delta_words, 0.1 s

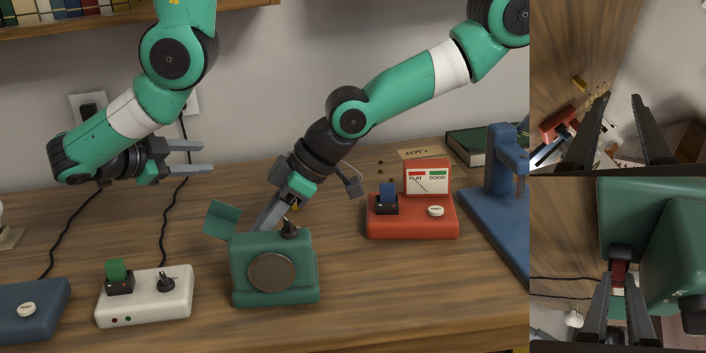R -70 444 707, -64 77 1, -2 0 -100, 16. L -159 372 870, 63 38 68, -31 -68 67, 36. Base. Camera 522, -5 44 90, 99 12 0

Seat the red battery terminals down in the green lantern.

R right 1 down 3 tipright 1 open 12 L up 1
